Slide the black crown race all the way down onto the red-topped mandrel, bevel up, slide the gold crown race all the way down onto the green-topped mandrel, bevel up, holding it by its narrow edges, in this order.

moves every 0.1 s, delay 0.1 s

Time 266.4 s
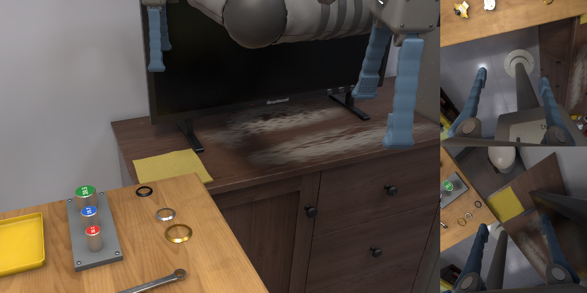C531 R467585487500600500500500600124e514543421 L552567379500600500500500600124e583510302

hold
R500501500
R501503500500499499500e501498499
R503508499499498498500e502494498
R504515497499497497500e503489496
R505522495498496497500e504485495
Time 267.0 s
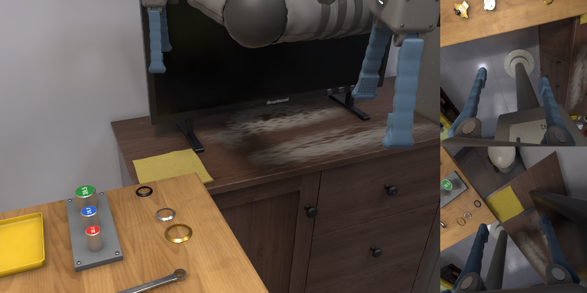C531 R468586486501600499499501600124e514542421 L552567379500600500500500600124e583510302

R504528492498495497500e506481493
R503533488498493497500e508477492
R500537481499491498500e510475490
R497540473500490499500e512473489
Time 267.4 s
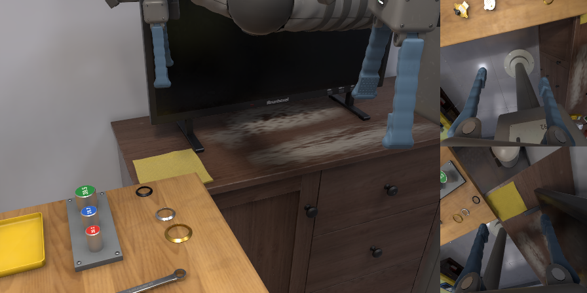C531 R469597483506600497492504600124e517534419 L552567379500600500500500600124e583510302

R493541465500490501500e514472488
R490540457500489503500e516471488
R488536450500489506500e517471488
R487532445500490508500e519472488
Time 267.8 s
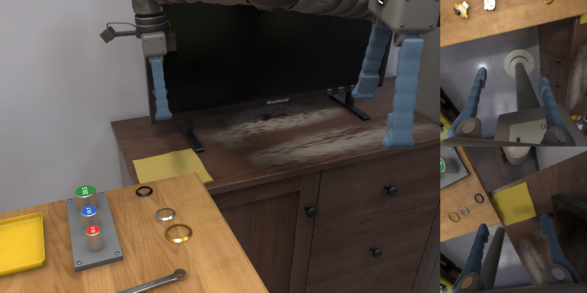C531 R467611471505600497479504598124e522524415 L552567379500600500500500600124e583510302

R486526442500491509500e519474489
R487521442500492509500e518476490
R488515445499493509500e516479492
R491510452499495508500e514482493
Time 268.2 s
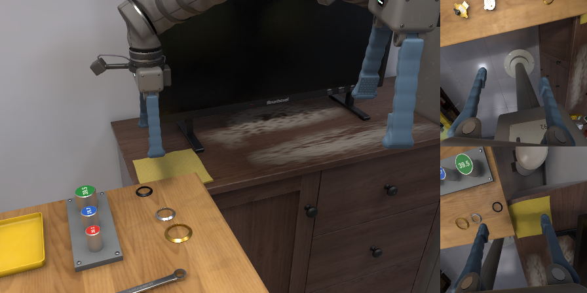C531 R462621448494600497467501594124e528516411 L552567379500600500500500600124e583510302

R494506461499496507500e511486495
R496504473499498505500e508490497
R498502485
hold
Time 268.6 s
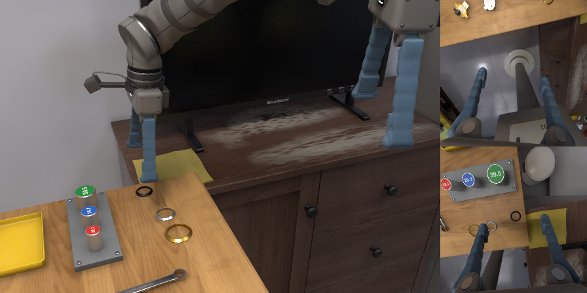C531 R460623437487599496464500593124e531512410 L552567379500600500500500600124e583510302

R499500498
hold
hold
hold
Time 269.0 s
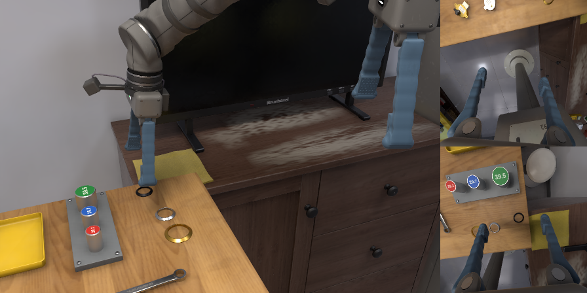C531 R460623437487599495464500593124e531512409 L552567379500600500500500600124e583510302

R500506500496500501460 L509500488
R500512500492500502460 L519500474
R500517500488501502460 L529500460
R501518500487501502500 L533500455
R500519500487501502460e480502525 L531500458
